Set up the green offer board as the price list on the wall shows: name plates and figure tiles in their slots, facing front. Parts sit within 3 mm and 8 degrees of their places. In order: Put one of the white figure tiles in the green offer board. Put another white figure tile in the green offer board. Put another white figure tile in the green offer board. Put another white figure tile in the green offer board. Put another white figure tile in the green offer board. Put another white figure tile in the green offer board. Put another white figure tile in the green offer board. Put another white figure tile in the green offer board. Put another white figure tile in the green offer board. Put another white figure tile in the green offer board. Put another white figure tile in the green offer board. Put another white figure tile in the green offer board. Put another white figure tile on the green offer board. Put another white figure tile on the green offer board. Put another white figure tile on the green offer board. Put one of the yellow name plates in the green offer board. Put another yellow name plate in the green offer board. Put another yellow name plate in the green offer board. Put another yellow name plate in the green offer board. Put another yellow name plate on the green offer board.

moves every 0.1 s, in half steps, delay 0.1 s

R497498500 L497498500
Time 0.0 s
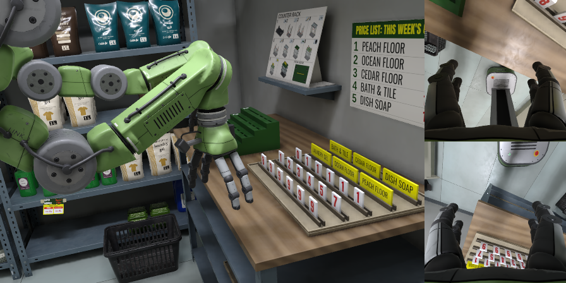C518 R497586422500600500437500577126t518426647i518574647m482574647r482426647e432551389 L489586535500600500563500423126t518574647i518426647m482426647r482574647e423533496

B502501503
B508503512
R498500501 B517507525
B525511538
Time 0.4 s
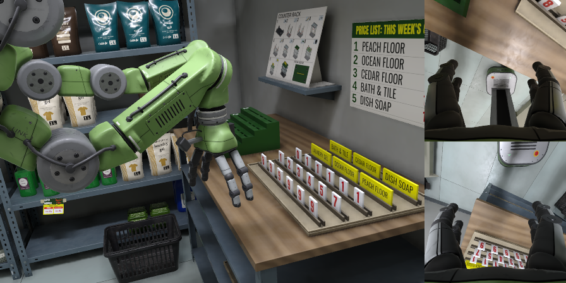C518 R497586428500600501434499575126t518426647i518574647m482574647r482426647e435551395 L486585540500600501566501425126t518574647i518426647m482426647r482574647e422532501

B532514548
B539517557
B544520565
B547523571
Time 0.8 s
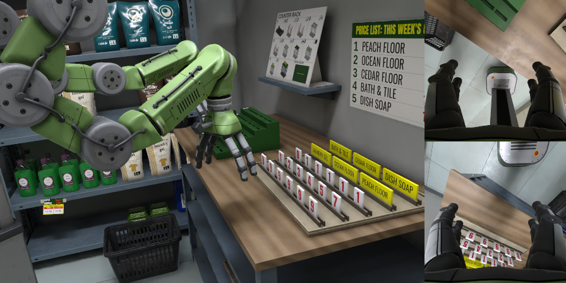C518 R501586464500600500422500563126t518426647i518574647m482574647r482426647e445551420 L472586573500600500578500437126t518574647i518426647m482426647r482574647e414532522

B549524575
B551524578
B551524578
B549524575
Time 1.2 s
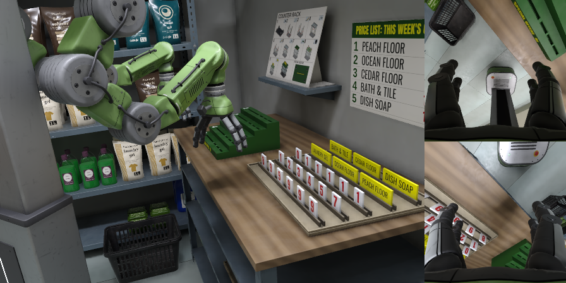C518 R496586512500600500410500544126t518426647i518574647m482574647r482426647e451551455 L442586611500600500590500456126t518574647i518426647m482426647r482574647e397533549

B547522571
B542519564
B537517555
B531514546
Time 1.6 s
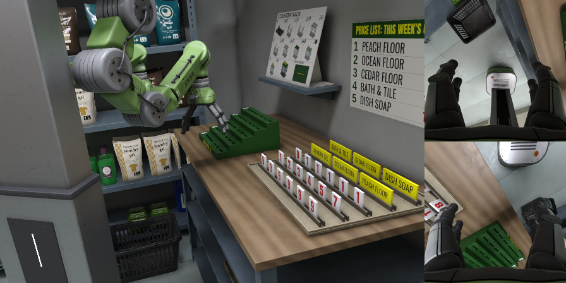C518 R482586551500600499403500525126t518426647i518574647m482574647r482426647e449551486 L410587638500600499597500475126t518574647i518426647m482426647r482574647e379533567

B523510535
B515506523
B507503511
hold
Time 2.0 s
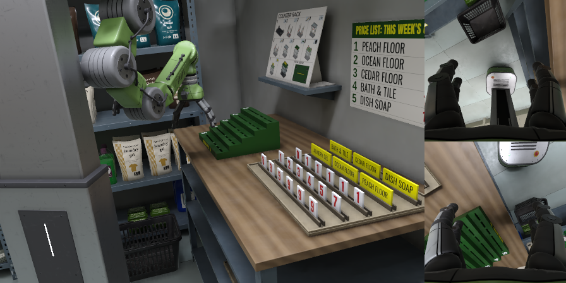C518 R475586566500600499402500518126t518426647i518574647m482574647r482426647e447551498 L396587647500600500598500482126t518574647i518426647m482426647r482574647e370533574

hold
hold
hold
hold
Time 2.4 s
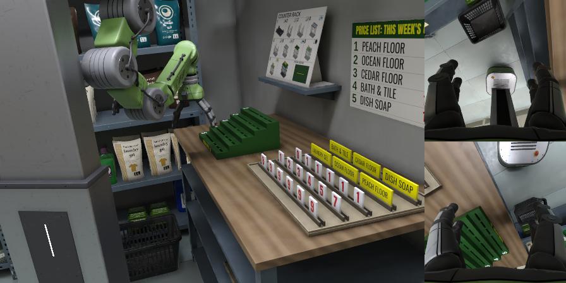C518 R476586564500600500402500518126t518426647i518574647m482574647r482426647e447551498 L397586646500600500598500482126t518574647i518426647m482426647r482574647e371532574

hold
hold
hold
hold
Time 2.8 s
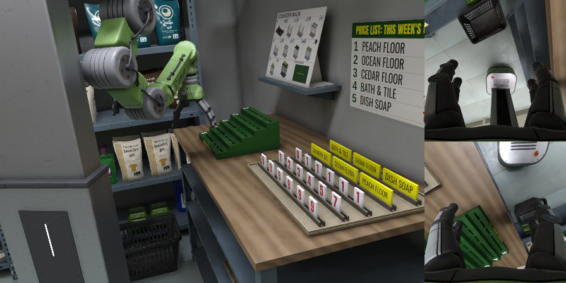C518 R475586565500600500402500518126t518426647i518574647m482574647r482426647e447551498 L397586646500600500598500482126t518574647i518426647m482426647r482574647e371532574

R508500494500498500500t500504500i500496500m500496500r500504500
R516502495500494500500t500510500i500490500m500490500r500510500
R524502495500494500500t500512500i500488500m500488500r500512500e505494506
R530502493500494500500t500510500i500489500m500489500r500511500e502488503 Le501498502
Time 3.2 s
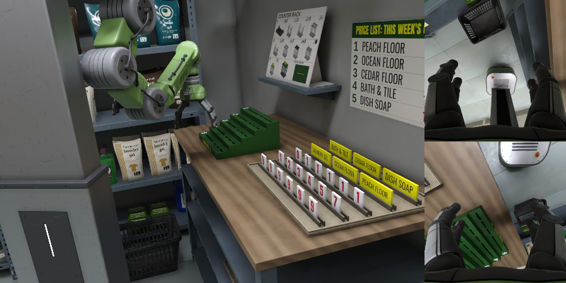C518 R479587564500600500401500515113t518435647i518565647m482565647r482435647e447550499 L397586646500600500598500482126t518574647i518426647m482426647r482574647e371532574

R537504490502494499500t500507500i500489500m500489500r500511500
R542506487502494499500t500505500i500489500m500489500r500511500
R545504487500494500500t500505500i500489500m500489500r500511500
R548504488499494498500t500506500i500489500m500489500r500511500
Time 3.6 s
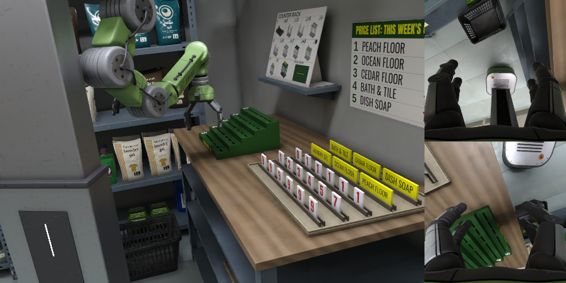C518 R487588562499600500401499510092t518444647i518552647m482552647r482448647e449549500 L397586646500600500598500482126t518574647i518426647m482426647r482574647e371532574

R551504488499494498500t500507500i500489500m500489500r500511500
R549506486500494500500t500508500i500489500m500489500r500511500
R549506486502494499500t500509500i500489500m500489500r500511500
R549506486500494497500t500509500i500488500m500488500r500512500
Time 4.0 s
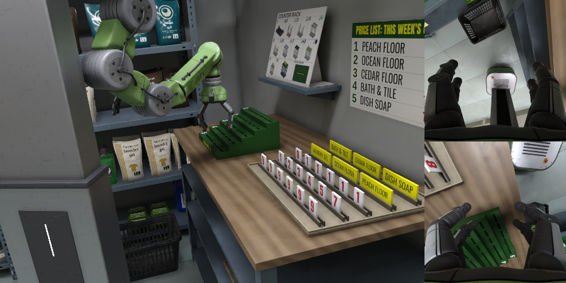C518 R499590560499600500400499506070t518453647i518539647m482539647r482461647e452549503 L397586646500600500598500482126t518574647i518426647m482426647r482574647e371532574

R548504488500494497500t500509500i500488500m500488500r500512500
R548504488500494500500t500509500i500487500m500487500r500513500
R549504486500494500500t500511500i500487500m500487500r500513500
R551504488500494497500t500512499i500488499m500488499r500512499
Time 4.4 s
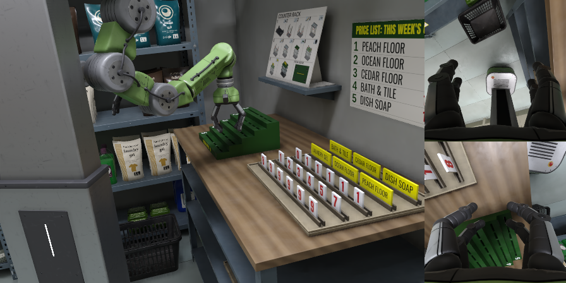C518 R510591558499600500400499501044t518464647i518525647m482525647r482475647e457549506 L397586646500600500598500482126t518574647i518426647m482426647r482574647e371532574

R551504488500494497500t500513499i500494499m500494499r500506499
R549504486500494500500t500513500i500496500m500496500r500504500
R548504488500494500500t500511500i500498500m500498500r500502500
R548504488500494497500t500506498i500487496m500487496r500513496
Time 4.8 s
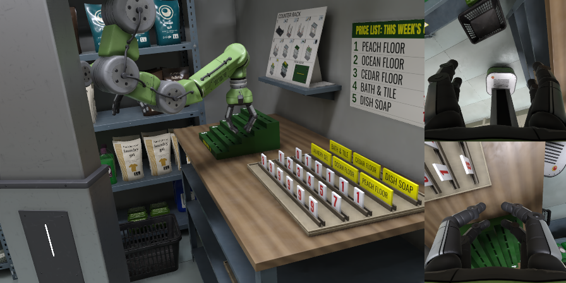C518 R521592555499600500400499496022t518480647i518518647m482518647r482482647e463549509 L397586646500600500598500482126t518574647i518426647m482426647r482574647e371532574

R549504486500494497500t500501500i500499500m500499500r500501500
R549504486t500504499i500494498m500494498r500506498
R548504488500496500500t500512496i500487494m500487494r500513494
R549504489502494499500t500499501i500503501m500503501r500497501
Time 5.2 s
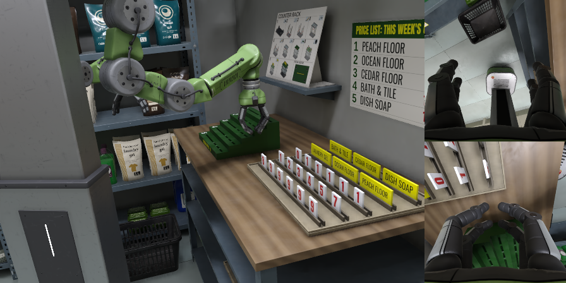C518 R532594553499600500400499493007t518486645i518509644m482509644r482491644e470548511 L397586646500600500598500482126t518574647i518426647m482426647r482574647e371532574

R548506488502494499500t500497502i500507503m500507503r500493503
R549504486499494498500t500494503
R549504486499494498500
R548504488500492497500i500502500m500502500r500498500
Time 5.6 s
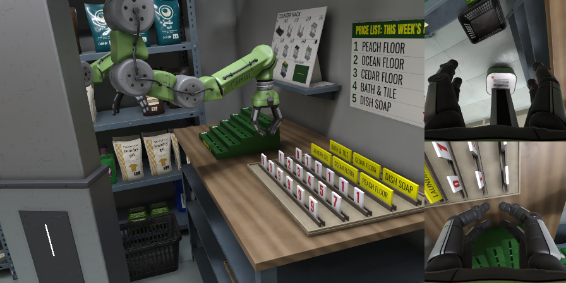C518 R543595551499600500401499488016t518483647i518516647m482516647r482484647e477546513 L397586646500600500598500482126t518574647i518426647m482426647r482574647e371532574

R548504488502494499500
R548502488502494499500
R548504488500494497500
R546504489499494498500
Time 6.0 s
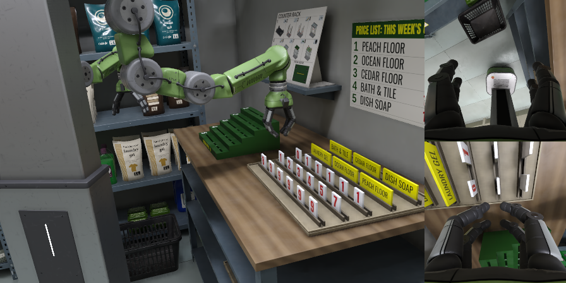C518 R554597548499600500401499483017t518483647i518516646m482516646r482484646e485544514 L397586646500600500598500482126t518574647i518426647m482426647r482574647e371532574

R542502489500494500500
R537502490502494499500
R530502490500494497500
R524502492500494497500
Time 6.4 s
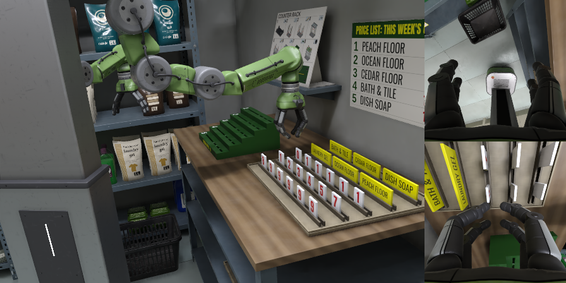C518 R563598546499600500402499479017t518483647i518516646m482516646r482484646e492542515 L397586646500600500598500482126t518574647i518426647m482426647r482574647e371532574

R515506494
R506508495
R502506496
hold
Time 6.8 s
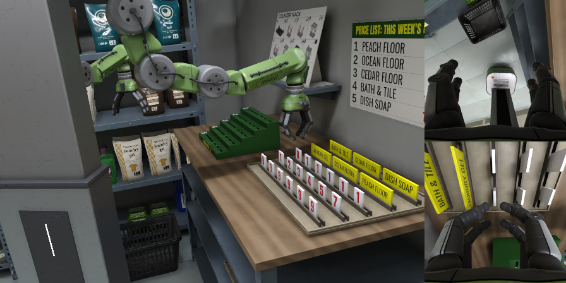C518 R565600546500600500403500477017t518483647i518516646m482516646r482484646e494541516 L397586646500600500598500482126t518574647i518426647m482426647r482574647e371532574

hold
R497498500
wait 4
R496496498
R495496496
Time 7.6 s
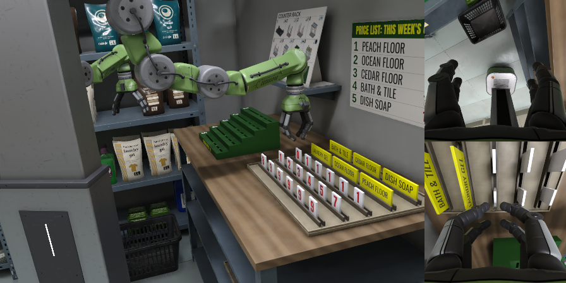C518 R565600546500600500403500477017t518483647i518516646m482516646r482484646e494542516 L397586646500600500598500482126t518574647i518426647m482426647r482574647e371532574

hold
hold
hold
R499508498
R496520498
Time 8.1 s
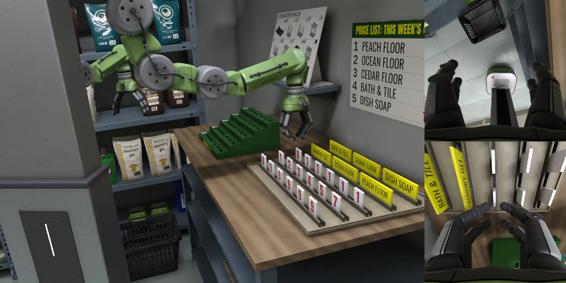C518 R565600546500600500403500477017t518483647i518516646m482516646r482484646e494542515 L397586646500600500598500482126t518574647i518426647m482426647r482574647e371532574

R496526498
R499526498
R499530498
R496534498500500500500t500503500i500498500m500498500r500503500
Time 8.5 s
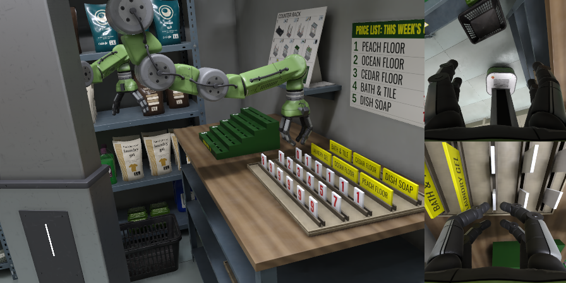C518 R565606546500600500403500477017t518483647i518516646m482516646r482484646e494544515 L397586646500600500598500482126t518574647i518426647m482426647r482574647e371532574

R496526498t500505500i500495500m500495500r500505500
R497516500t500505500
R499506498t500505500i500495500m500495500r500505500
R498502497t500505500i500495500m500495500r500505500
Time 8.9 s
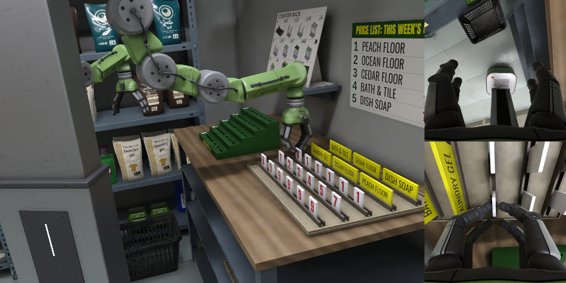C518 R565612546499600500403499477008t518488647i518512646m482512647r482488647e494545516 L397586646500600500598500482126t518574647i518426647m482426647r482574647e371532574

Rt500505500i500495500m500495500r500505500
Rt500501500i500498500m500495500r500505500
Ri500500499m500495500r500505500
Rt500505498i500493497m500496498r500504498
